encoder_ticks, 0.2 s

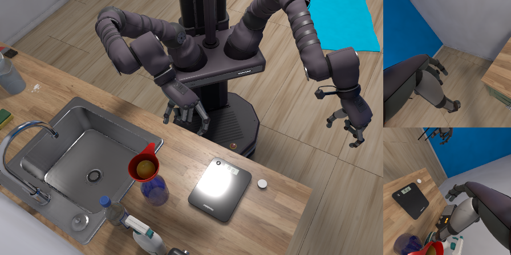R joints 52 30 75 72 142 -60 128, 654 -261 343, 33 -22 -92, 58 81 1, 100, tips 15 -15 140, 24 99 141, 6 99 140, -9 32 70, -22 32 63. L joints -26 38 -26 69 -24 46 38, 758 229 232, 0 -5 -100, -93 -36 2, 50, tips 15 4 140, 15 -88 140, 7 -35 79, -9 -32 70, -23 -32 62. Torso joints 538. Camera 1186 -292 1109, -56 6 -83, 23 97 -9
2641,2393,2896,2873,3665,1362,3509,100,15,-15,140,24,99,141,6,99,140,-9,32,70,-22,32,63,1747,2483,1756,2831,1780,2570,2477,50,15,4,140,15,-88,140,7,-35,79,-9,-32,70,-23,-32,62,538

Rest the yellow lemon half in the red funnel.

2637,2387,2898,2884,3667,1367,3522,100,15,-16,139,24,99,140,6,99,140,-9,32,70,-22,32,63,1747,2483,1756,2831,1780,2570,2478,51,15,4,140,15,-88,140,7,-35,79,-9,-32,69,-23,-32,62,538
